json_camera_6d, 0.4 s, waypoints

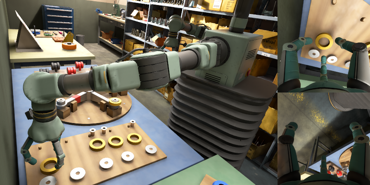R 199 -221 1295, -12 90 42, -66 24 -71, 142, tips 0 -82 147, 71 41 147, -71 41 147. L -278 202 598, -12 90 42, 10 -41 91, 70, tips 0 43 146, 37 -22 146, -37 -22 146. Base. Camera 523, 12 -90 -42
{"right": {"position": [0.199, -0.221, 1.295], "rotation": [0.738, 0.365, -0.568, -0.664, 0.243, -0.707], "gripper": 0.142, "thumb": [0.000, -0.082, 0.147], "index": [0.071, 0.041, 0.147], "middle": [-0.071, 0.041, 0.147]}, "left": {"position": [-0.278, 0.202, 0.598], "rotation": [-0.987, -0.154, 0.044, 0.104, -0.410, 0.906], "gripper": 0.070, "thumb": [0.000, 0.043, 0.146], "index": [0.037, -0.022, 0.146], "middle": [-0.037, -0.022, 0.146]}, "base": [0.000, 0.000, 0.000]}

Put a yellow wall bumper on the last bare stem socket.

{"right": {"position": [0.199, -0.221, 1.295], "rotation": [0.738, 0.363, -0.568, -0.664, 0.243, -0.707], "gripper": 0.142, "thumb": [0.000, -0.082, 0.147], "index": [0.071, 0.041, 0.147], "middle": [-0.071, 0.041, 0.147]}, "left": {"position": [-0.280, 0.215, 0.605], "rotation": [-0.987, -0.154, 0.043, 0.104, -0.409, 0.906], "gripper": 0.065, "thumb": [0.000, 0.039, 0.146], "index": [0.034, -0.020, 0.146], "middle": [-0.034, -0.020, 0.146]}, "base": [0.000, 0.000, 0.000]}
